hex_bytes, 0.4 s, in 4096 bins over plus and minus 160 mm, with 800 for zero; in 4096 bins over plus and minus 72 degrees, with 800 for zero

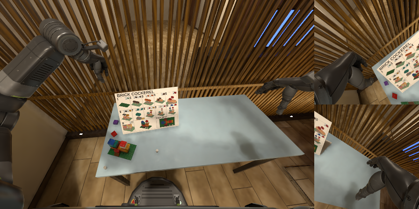R 468 310 312, 0 100 0, 0 0 100, 96, tips 15 -12 123, 21 106 124, 4 106 125, -13 107 122, -28 104 102. L -258 283 451, -1 100 1, -1 1 -100, 25, tips 15 -19 124, 15 -75 125, 7 -44 74, -10 -40 66, -22 -39 59. Base. Head 0 46. Camera 705, 0 73 68, 100 0 0

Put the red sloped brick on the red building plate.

7FF7E77FE8008008000008008008008008008008008008008008008008008008007FF8117FA804802800BD08008008008008008008008008008008008008008008003CC82C88F800800
